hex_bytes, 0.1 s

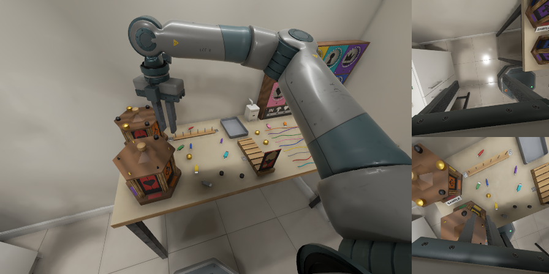R -127 310 389, 0 100 1, 96 0 -30, 28. L -624 231 157, 0 100 0, 96 0 28, 128. Base. Head -16 42. Camera 526, 0 67 74, 100 0 0

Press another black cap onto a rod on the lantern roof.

82A90B88A8037FF843B86800800800800800800000800800800800800
